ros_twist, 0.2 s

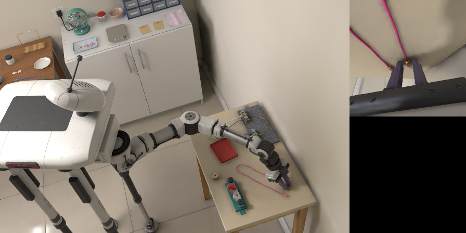R 953 35 16, 43 -26 -86, 53 85 1, 22. Base. Camera 810 -920 1623, -20 64 -75, 98 12 -16

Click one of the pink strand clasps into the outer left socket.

twist: {linear: {x: 0.014, y: -0.007, z: -0.019}, angular: {x: 0.00, y: 0.00, z: 0.00}}
gripper: {position: 0.022}
cmd_vel: {linear: {x: 0.000, y: 0.000}, angular: {z: 0.00}}
